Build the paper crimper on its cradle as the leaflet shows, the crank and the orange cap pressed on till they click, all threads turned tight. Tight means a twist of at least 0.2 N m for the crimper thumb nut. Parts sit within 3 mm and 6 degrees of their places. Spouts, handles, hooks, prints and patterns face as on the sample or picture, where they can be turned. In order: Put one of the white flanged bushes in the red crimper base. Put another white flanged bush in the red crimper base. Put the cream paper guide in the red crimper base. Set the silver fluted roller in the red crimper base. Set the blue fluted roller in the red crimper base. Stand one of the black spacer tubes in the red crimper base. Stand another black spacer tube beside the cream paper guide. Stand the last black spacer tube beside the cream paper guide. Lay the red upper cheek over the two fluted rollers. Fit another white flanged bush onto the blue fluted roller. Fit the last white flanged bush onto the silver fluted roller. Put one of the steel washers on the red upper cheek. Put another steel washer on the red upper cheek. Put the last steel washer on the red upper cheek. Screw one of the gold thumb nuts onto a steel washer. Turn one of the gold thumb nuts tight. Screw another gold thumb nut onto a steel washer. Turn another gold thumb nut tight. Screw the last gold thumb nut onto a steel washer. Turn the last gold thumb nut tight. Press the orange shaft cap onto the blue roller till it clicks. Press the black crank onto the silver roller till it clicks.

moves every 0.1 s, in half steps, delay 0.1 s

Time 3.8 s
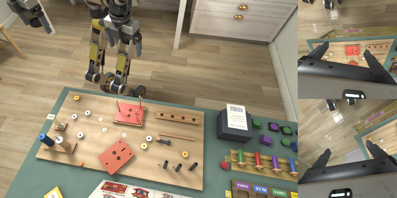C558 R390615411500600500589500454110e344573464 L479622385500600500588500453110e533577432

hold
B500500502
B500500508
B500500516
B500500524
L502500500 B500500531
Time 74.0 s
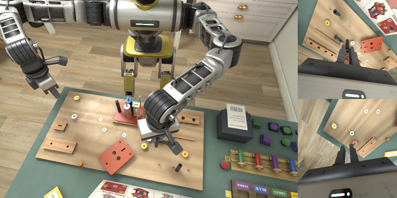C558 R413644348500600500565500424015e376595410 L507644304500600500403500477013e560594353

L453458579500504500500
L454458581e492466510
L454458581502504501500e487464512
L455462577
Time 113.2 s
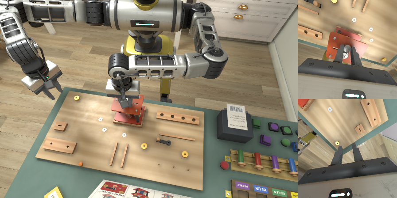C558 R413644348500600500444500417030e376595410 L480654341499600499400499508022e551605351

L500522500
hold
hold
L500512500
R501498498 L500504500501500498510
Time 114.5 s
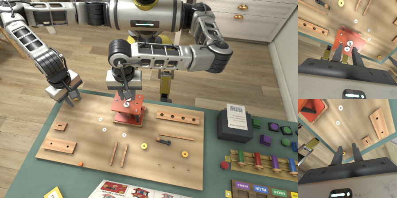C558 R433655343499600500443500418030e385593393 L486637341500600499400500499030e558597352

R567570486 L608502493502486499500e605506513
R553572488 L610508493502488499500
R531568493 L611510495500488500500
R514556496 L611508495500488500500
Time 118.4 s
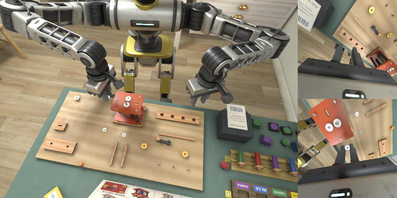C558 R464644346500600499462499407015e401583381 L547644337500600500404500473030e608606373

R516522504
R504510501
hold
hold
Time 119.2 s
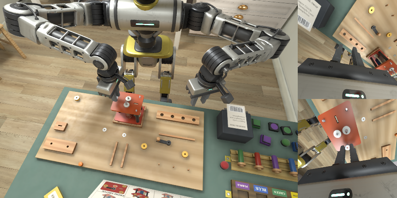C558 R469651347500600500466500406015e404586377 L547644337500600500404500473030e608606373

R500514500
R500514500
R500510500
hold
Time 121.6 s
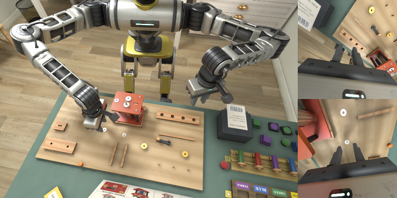C558 R453675328500600500483500401035e401601374 L547644337500600500404500473030e608606373

hold
hold
hold
hold
R499516498500500500491
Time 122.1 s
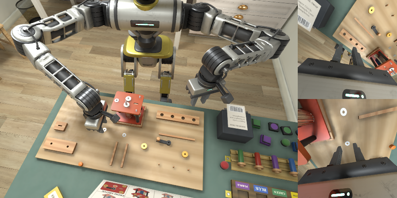C558 R453676328500600500483500401035e401601374 L547644337500600500404500473030e608606373

R499534498
R500540500
R500532500
R500518500
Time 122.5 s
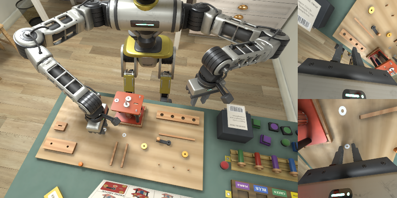C558 R453682328500600500483500401026e402603373 L547644337500600500404500473030e608606373

hold
R500502500500500500481
hold
hold
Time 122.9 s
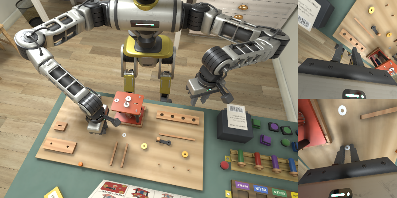C558 R453684328500600500483500401015e402604373 L547644337500600500404500473030e608606373

hold
hold
hold
R499478502
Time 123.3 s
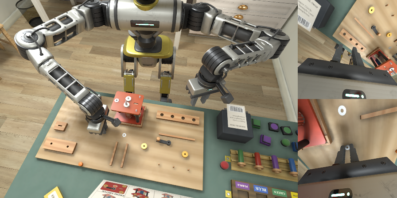C558 R453684328500600500483500401015e402604373 L547644337500600500404500473030e608606373

R499448502
R500418500
R502404499
R506398500e501452512
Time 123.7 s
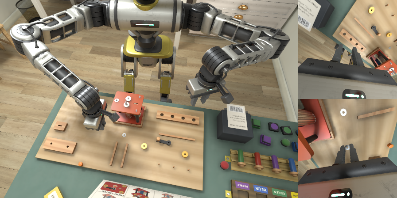C558 R453668328500600499483499401015e401598375 L547644337500600500404500473030e608606373

R513400503e507450511
R528406505
R546414508
R568428513
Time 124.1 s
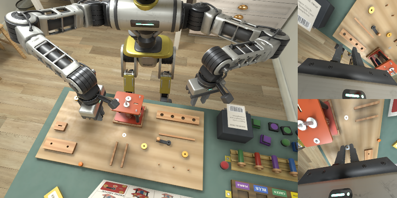C558 R457650329500600499483499401015e402590376 L547644337500600500404500473030e608606373

R581444517499500498500
R590460517
R594474518e565474480
R592496518
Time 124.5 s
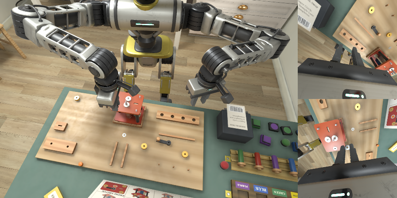C558 R475639332500600499483499401015e413584373 L547644337500600500404500473030e608606373

R581518515
R553540510
R524548504
R504534501
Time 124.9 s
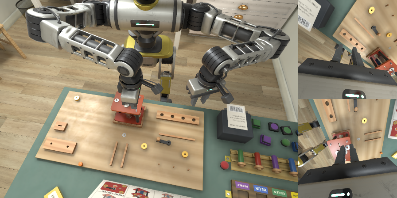C558 R489644335500600499483500401015e425583368 L548644337500600500404500473030e608606373

hold
hold
hold
R500516500
R500530500
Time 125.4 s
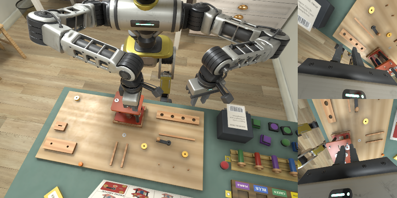C558 R489647335501600499483499401015e425585368 L547644337500600500404500473030e608606373

R500528500
R499516498
R500514500
R500516500
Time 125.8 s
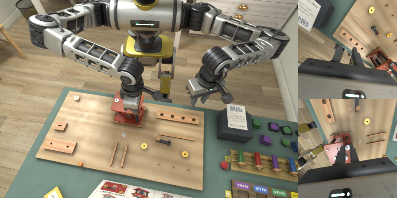C558 R489652335501600499483499401015e425587367 L547644337500600500404500473030e608606373

hold
hold
R500500500
hold
R500500500500500500510
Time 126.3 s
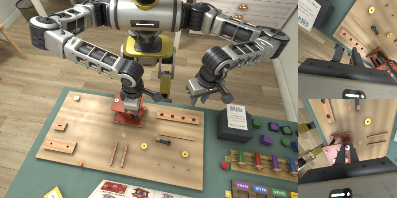C558 R489654335501600499483499401015e425588366 L547644337500600500404500473030e608606373

R500500500500500500509
hold
hold
R500494500500498500500 L498496499
R500470500500492500500 L487478497
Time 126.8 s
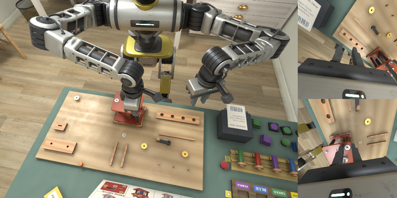C558 R489654335501600499483499401025e425588366 L547644337500600500404500473030e608606373

R494444502500484500500 L469460494500500500493
R472436505500474500500 L438472486
R446444509500468500500 L413496478
R420468512500466500500e432490533 L400512476
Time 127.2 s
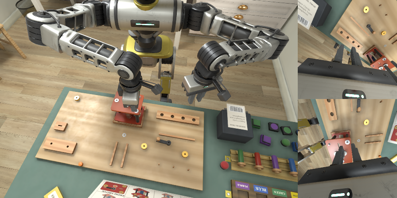C558 R487644335501600499495499400024e423585368 L541639336499600500404499473023e602603368

R405488516500468500500 L398514476
R397498518501470502500 L399514478e414492457
R395500518501470502500 L400514476e411490464
R397500518501468502500 L400514476
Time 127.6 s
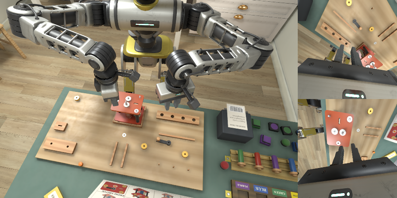C558 R468640338501600499519499402024e406585376 L519641331500600500404500473023e584602357

R397500518501468502500 L401516478
R397500518501470502500 L402522477
R397500518502470499500 L405528478
R397500518502468499500 L411540479
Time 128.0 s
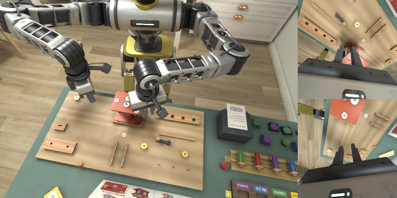C558 R446640342500600499541499409024e390590388 L498645326500600500404500473023e564602352

R397500518501468502500e453520565 L420554480
R399502517501470502500 L438564484
R403502516501470502500 L453572488e451528503
R427514512501474502500 L468576490
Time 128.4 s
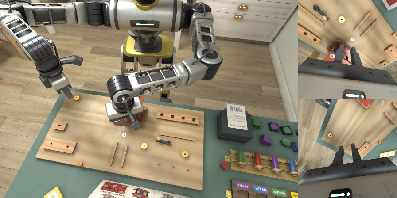C558 R424640346500600500560499420024e379595402 L481656322500600500404500473023e546607351

R456524506501480502500 L478578494
R482520503 L489572497
L496560499
R502500499500500500500 L498534501
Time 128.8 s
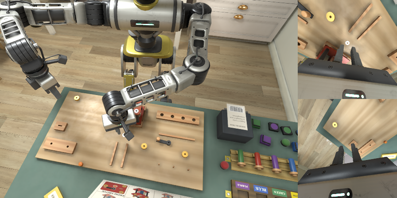C558 R413644348500600500571500430024e375599409 L475673320500600500404500473023e540617352

hold
R500500500
hold
L502502499
L500518500
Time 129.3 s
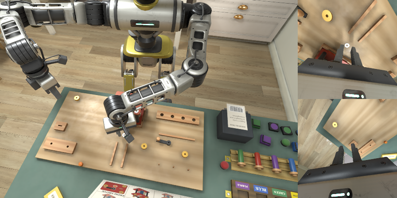C558 R413644348500600500571500430024e376599409 L475676320500600500404500473023e540618352

L500534500
L500538500
L500532500
L500518500
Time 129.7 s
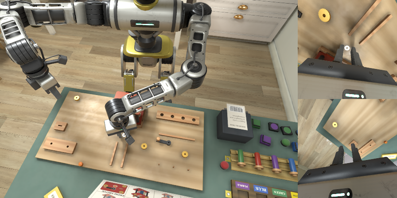C558 R413644348500600500571500430024e376599409 L475683320500600500404500473023e540621352

hold
L499504498500500500484
hold
hold
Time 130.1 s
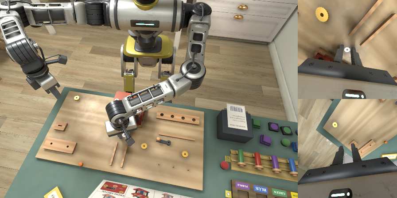C558 R413644348500600500571500430024e376599409 L475684320500600500404500473023e539622353

L500504500
hold
hold
L500478500500494500500
L500450500500486500500e505466496
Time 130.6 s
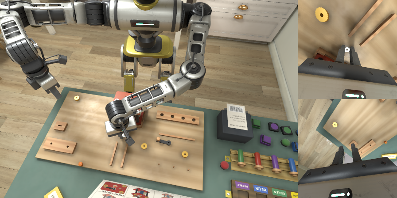C558 R413644348500600500571500430024e376599409 L475684320500600500404500473016e539622353

L500422500500476500500
L502408501500468500500
L501402502500466500500
L504406505502464499500
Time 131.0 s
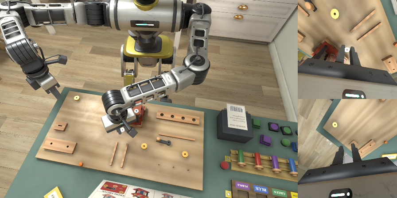C558 R413644348500600500571500430024e376600409 L475667320500600499411499455016e541614352

L509414516501464498500
L517424524499464498500
L525434537500466500500e535458499
L530444548500466500500
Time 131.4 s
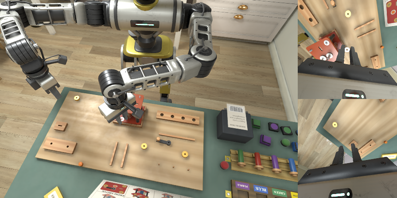C558 R413644348500600500571500430024e376600409 L478649324500600499426500433016e543605352

L537456560500464500500
L544466571502464499500
L547474574502464499500
L545484573502464499500
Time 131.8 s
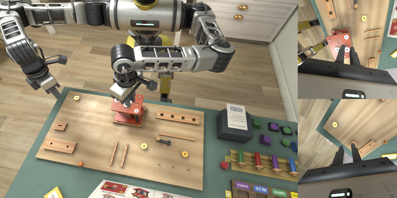C558 R413644348500600500571500430024e376599409 L486640338500600499446499416016e554598352

L537506560502464499500
L527526546502466499500
L516542529502472499500e521510500
L508544512502480499500
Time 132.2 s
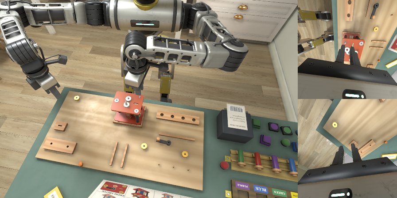C558 R413644348500600500571500430024e376599409 L494643350501600500471500404016e565599352

L503528503500490500500
L500510500500496500500
hold
hold
